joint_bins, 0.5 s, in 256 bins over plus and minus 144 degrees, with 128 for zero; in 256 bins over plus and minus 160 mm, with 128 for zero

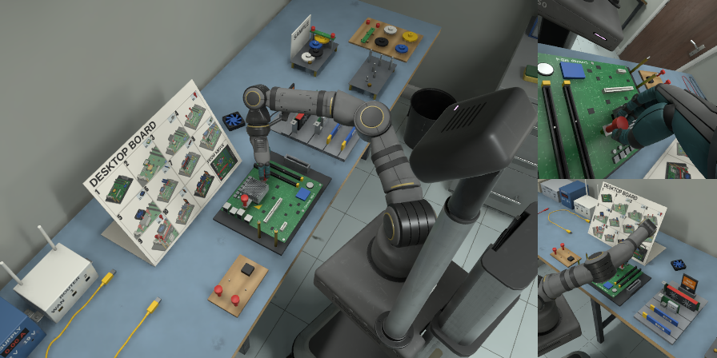R joints -147 -66 -109 70 -27 95 -109, 476 86 75, 1 -1 -100, -76 65 -1, 14, tips 13 26 104, 20 53 106, 5 52 106. Torso joints 524. Base. Camera -167 651 1157, 45 -41 -79, -67 -74 0

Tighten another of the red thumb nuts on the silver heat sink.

146 147 128 157 138 86 165 1 128 128 128 128 128 128 128 128 128 128 128 128 128
